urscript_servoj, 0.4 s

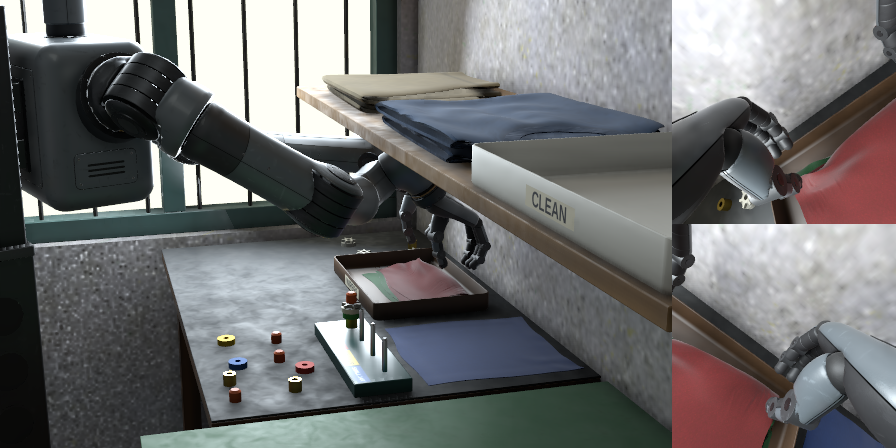R joints 46 36 -54 81 23 -71 71, 695 -168 82, -1 1 -100, 95 -32 -1, 30, tips 17 24 123, 26 69 124, 6 70 124, -15 70 121. L joints 59 7 -42 44 31 -52 23, 753 3 80, -1 0 -100, -95 32 1, 30, tips 17 -24 123, 26 -70 124, 6 -70 124, -15 -70 121. Torso joints 633. Base. Camera -483 -1568 633, 53 81 -26, 84 -55 -1
servoj([0.7965, 0.6246, -0.9386, 1.4086, 0.4069, -1.2349, 1.2466]) # right
rq_move(176) # right
set_thumb([0.017, 0.024, 0.123]) # right
set_index([0.026, 0.069, 0.124]) # right
set_middle([0.006, 0.070, 0.124]) # right
set_ring([-0.015, 0.070, 0.121]) # right
servoj([1.0261, 0.1232, -0.7395, 0.7677, 0.5430, -0.9041, 0.4026]) # left
rq_move(176) # left
set_thumb([0.017, -0.024, 0.123]) # left
set_index([0.026, -0.070, 0.124]) # left
set_middle([0.006, -0.070, 0.124]) # left
set_ring([-0.015, -0.070, 0.121]) # left
set_torso([0.633])
set_base([0.000, 0.000, 0.0000])

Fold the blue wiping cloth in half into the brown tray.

servoj([0.7280, 0.6840, -0.9280, 1.5481, 0.3715, -1.2544, 1.2609]) # right
rq_move(53) # right
set_thumb([0.017, -0.001, 0.123]) # right
set_index([0.028, 0.095, 0.125]) # right
set_middle([0.006, 0.095, 0.124]) # right
set_ring([-0.017, 0.095, 0.121]) # right
servoj([0.8885, 0.2148, -0.7616, 1.0556, 0.4430, -1.0119, 0.5426]) # left
rq_move(55) # left
set_thumb([0.017, 0.001, 0.124]) # left
set_index([0.028, -0.094, 0.124]) # left
set_middle([0.006, -0.095, 0.125]) # left
set_ring([-0.017, -0.094, 0.121]) # left
set_base([0.000, 0.000, 0.0002])
